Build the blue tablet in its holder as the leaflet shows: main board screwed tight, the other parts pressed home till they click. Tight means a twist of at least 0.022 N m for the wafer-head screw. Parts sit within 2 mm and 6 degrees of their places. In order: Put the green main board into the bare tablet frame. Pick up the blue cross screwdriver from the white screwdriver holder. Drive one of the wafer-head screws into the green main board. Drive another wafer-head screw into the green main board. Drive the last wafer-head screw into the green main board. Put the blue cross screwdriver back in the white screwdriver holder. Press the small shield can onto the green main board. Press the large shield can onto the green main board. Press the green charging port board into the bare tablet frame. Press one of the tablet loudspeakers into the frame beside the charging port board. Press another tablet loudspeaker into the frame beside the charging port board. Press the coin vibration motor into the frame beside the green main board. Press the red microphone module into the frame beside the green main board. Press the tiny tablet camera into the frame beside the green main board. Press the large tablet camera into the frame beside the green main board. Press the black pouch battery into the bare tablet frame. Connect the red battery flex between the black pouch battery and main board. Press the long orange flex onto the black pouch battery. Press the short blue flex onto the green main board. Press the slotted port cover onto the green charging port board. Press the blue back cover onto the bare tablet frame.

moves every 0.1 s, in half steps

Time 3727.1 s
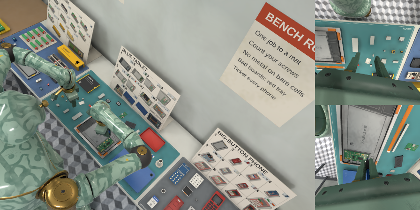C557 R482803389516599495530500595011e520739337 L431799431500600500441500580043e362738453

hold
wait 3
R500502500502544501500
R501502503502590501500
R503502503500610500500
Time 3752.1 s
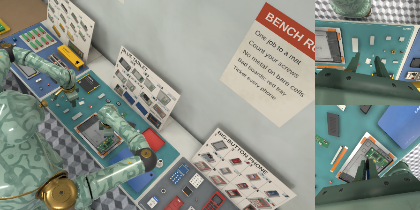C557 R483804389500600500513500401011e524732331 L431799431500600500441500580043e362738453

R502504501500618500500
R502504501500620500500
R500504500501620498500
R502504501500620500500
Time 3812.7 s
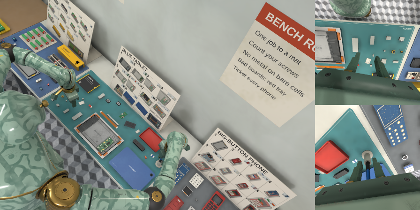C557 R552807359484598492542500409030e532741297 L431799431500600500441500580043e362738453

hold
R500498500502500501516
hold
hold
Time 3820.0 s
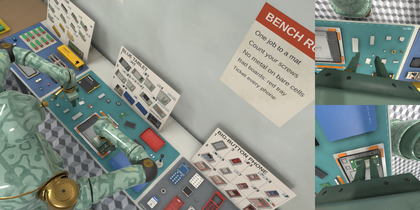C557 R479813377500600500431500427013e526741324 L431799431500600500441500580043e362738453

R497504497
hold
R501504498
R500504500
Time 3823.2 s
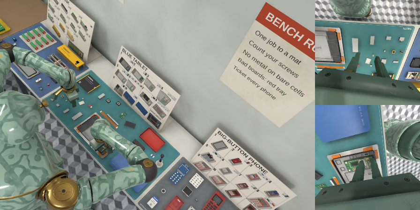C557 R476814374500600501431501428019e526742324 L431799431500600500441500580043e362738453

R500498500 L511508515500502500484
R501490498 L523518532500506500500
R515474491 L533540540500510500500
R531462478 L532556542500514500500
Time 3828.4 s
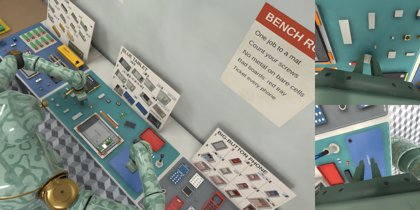C557 R520800345500600500431500427019e532730274 L440813441500600500448500586019e369747451

L534458451500494500500
L551472426499492502500
L561486413499490502500
L564494410500488500500
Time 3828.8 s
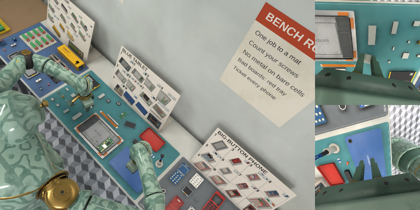C557 R520800345500600500431500428019e532730274 L451808426499600500443499582019e382744451

L565498408498488499500
L562498409500488500500
L562500409501488498500
L564500410501488498500
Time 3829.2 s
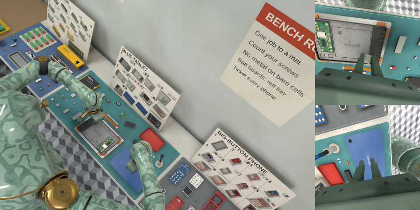C557 R520800345500600500431500427019e532730274 L465808407499600500435499576019e401744444

L564498410499488497500
L564498410499490497500e581508441
L563504412501490498500
L559512417501490498500
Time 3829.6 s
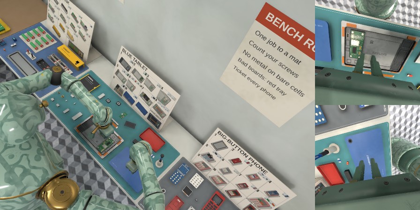C557 R520800345500600500431500427019e532730274 L477808390499600500430499572019e419745432

L543520440
L524526464499496497500
L508520486
hold
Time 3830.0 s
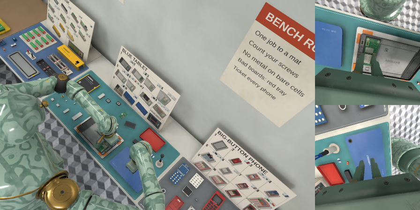C557 R520800345500600500431500427019e532730274 L483813381500600500428500569019e426748424

L500500500
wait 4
L500502500
L500504500
L501504498
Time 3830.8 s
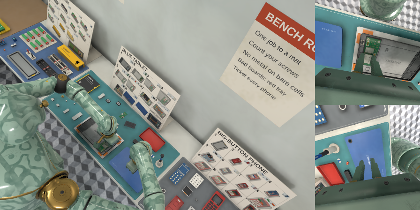C557 R520800345500600500431500427019e532730274 L483813381500600500428500569019e426748424

L500504500498500499514
L500502500498500499506
hold
hold
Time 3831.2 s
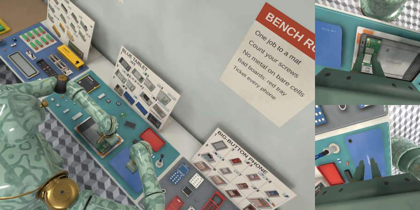C557 R520800345500600500431500427019e532730274 L484814381501600499428501569025e425749424

L498498499
L498494499
L497490501
L494492508
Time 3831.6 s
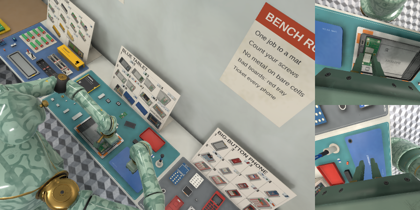C557 R520800345500600500431500427019e532730274 L483813381501600499428501569025e425748424

L489496515
L487498516
L487498514
L492502508
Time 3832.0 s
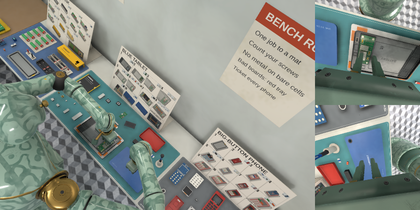C557 R520800345500600500431500427019e532730274 L481812384501600499428501569025e423748427

L498504504
L500506500
L500504500
L498504499
hold
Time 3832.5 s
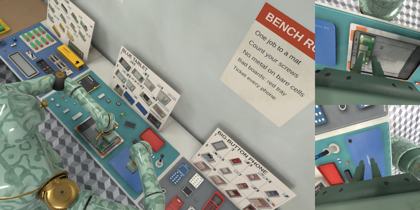C557 R520800345500600500431500427019e532730274 L481813385501600499428501569025e423748427

hold
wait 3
R492500523500500500537 L498496499
R488502549 L497490501
R481504576 L488476512
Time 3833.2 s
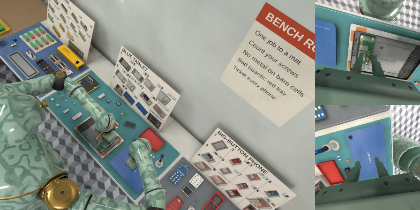C557 R519800349500600500431500427057e533731280 L481813384501600499428501569025e423748427

R476508592 L474464526
R470508600 L451466544500502500500
R470510602 L434476559499506502500e436488558
R472510601 L425484568499506502500e423494559
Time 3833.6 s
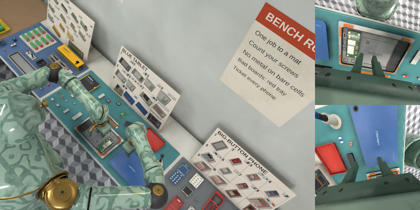C557 R515802367500600500431500428056e533733301 L474807391501600499428501570025e414744437

R472510601 L425488570501506503500e416492554
R472510601 L425488570501506503500e412490548
R472510601 L423488569499506502500
R472510601 L422490571499506502500
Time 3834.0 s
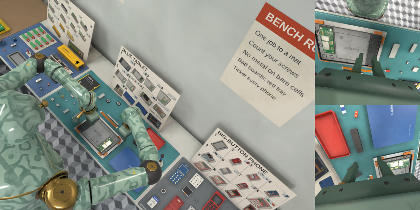C557 R508804391500600499431499428056e528735323 L456804408501600499432501573025e395742447

R474508602 L424490572500506500500
R475510600 L425488570502506501500
R473510599 L423488569501506503500
R474514598 L425488570499506502500
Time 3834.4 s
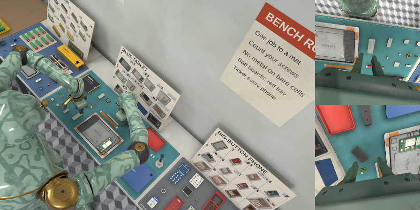C557 R503806410500600499431499428056e515738342 L442802421501600500435501576025e374739453

R476518592 L425488570499506502500
R483524565 L425488570500506500500
R491526537 L425488570502506501500
R497516516 L428490567502504501500
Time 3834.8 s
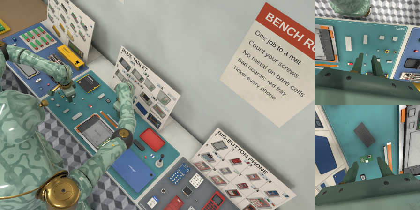C557 R499811427500600499431499427056e500742356 L424799438501600500439501579025e354736452

R500506504 L432492563499504502500
L447500549499504502500
L464506533
L483506515
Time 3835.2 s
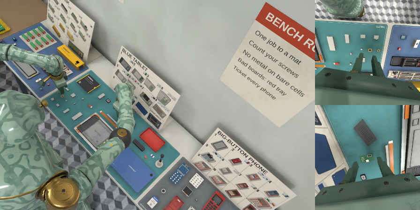C557 R499812427500600500431500427056e499742356 L413799449500600499441501581025e341734449

hold
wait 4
L501498498
hold
hold
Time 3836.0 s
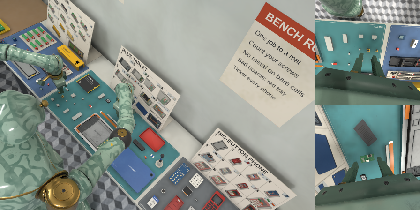C557 R499812427500600500431500427056e499742356 L412799449500600500441500581025e341734449

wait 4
R500506500
R500514500
R500522500
R501524498500502500500
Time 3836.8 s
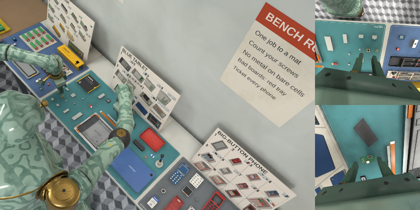C557 R499815427500600500431500427056e497744357 L412799449500600500441500581025e341734449

R501522498
R503514499
R500506500
hold
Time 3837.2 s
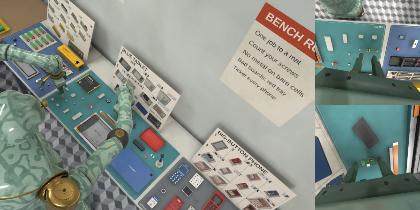C557 R499818427500600500431500428056e496746357 L412799449500600500441500581025e341734449

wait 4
R498500499500500500485
hold
hold
hold
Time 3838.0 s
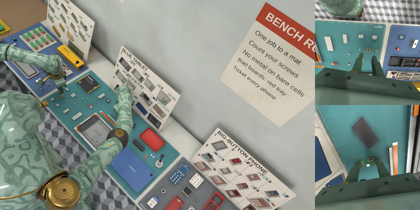C557 R499818427500600500431500428045e496746357 L412799449500600500441500581025e341734449

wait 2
R500494500
R498486499
R491468496
R476452490
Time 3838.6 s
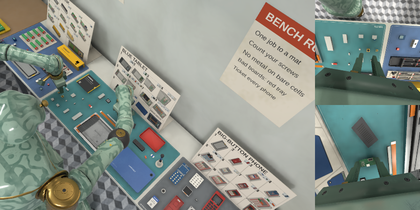C557 R499816427500600500431500428045e498744356 L412799449500600500441500581025e341734449

R450452479e537470483
R421466466e533474484
R404484459e522484490
R398494459
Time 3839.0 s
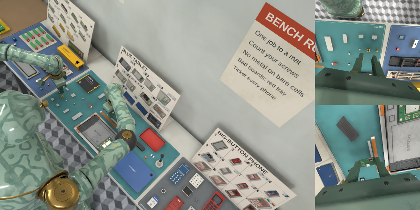C557 R484808421501600501431501428045e505739353 L412799449500600500441500581025e341734449

R398500459
R398500459
R400506460
R407512463
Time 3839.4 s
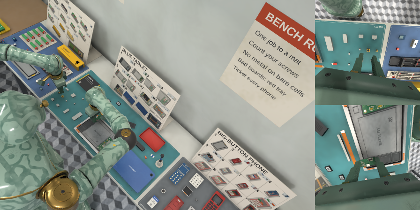C557 R463808413500600501431501428045e503738354 L412799449500600500441500581025e341734449

R432522471
R459528483
R483520493
hold
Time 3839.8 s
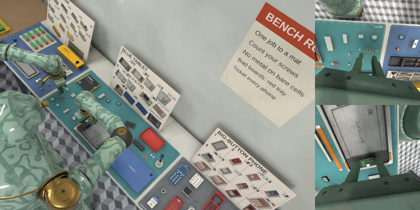C557 R453813409500600500431500428045e500741356 L412799449500600500441500581025e341734449

hold
hold
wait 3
R501504498
R502508496
